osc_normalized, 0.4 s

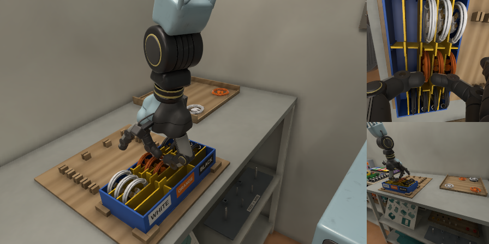R 536 153 957, 21 3 -98, 97 11 21, 9, tips 0 -17 158, 30 103 172, 0 15 160, -30 102 172. Base. Camera 136 476 1339, 62 -62 -49, -73 -68 -5

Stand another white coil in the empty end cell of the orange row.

[0.136, -0.256, 0.117, -0.128, -0.063, 0.294, 0.84, 0.000, -0.015, -0.001, 0.000, 0.075, -0.055, 0.000, 0.015, 0.000, 0.000, 0.081, -0.058, 0.000, 0.000, 0.000]
